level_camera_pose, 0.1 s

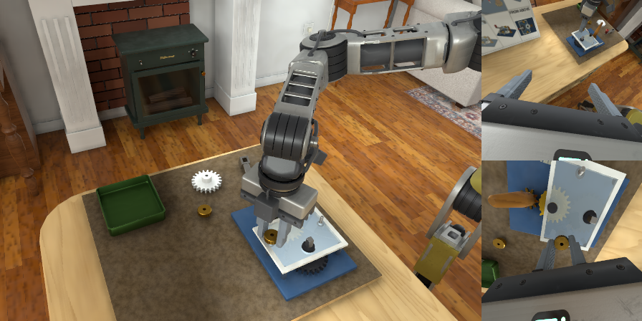R 77 526 434, 0 100 0, 82 0 -58, 27. L 455 345 250, -73 67 16, 25 4 97, 110. Base. Camera 601, 3 64 77, 100 -4 0
R519631358500600500582500442027 L614586312427567516525504597110 B500500500

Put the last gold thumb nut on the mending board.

R519631358500600500582500443000
